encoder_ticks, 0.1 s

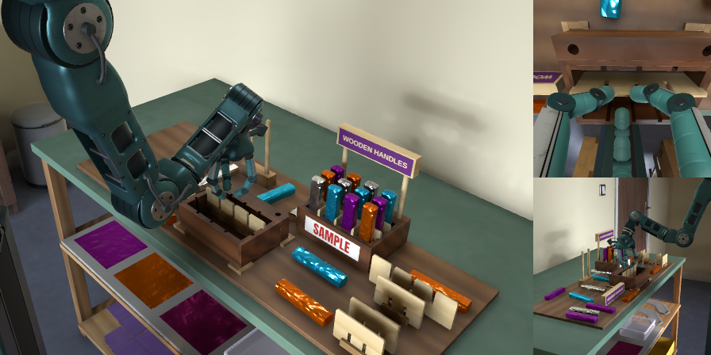R joints -37 12 103 32 -93 135, 348 271 118, -7 -5 -100, 2 -100 5, 22, tips 0 -19 152, 17 10 152, -17 10 153. Torso joints 766. Base. Camera 141 -757 834, 23 81 -55, 97 -26 2
1632,2179,3224,2407,991,3585,22,0,-19,152,17,10,152,-17,10,153,766,0,0,2048

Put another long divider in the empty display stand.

1639,2182,3226,2407,980,3579,22,0,-20,153,17,9,152,-18,10,152,766,0,0,2048
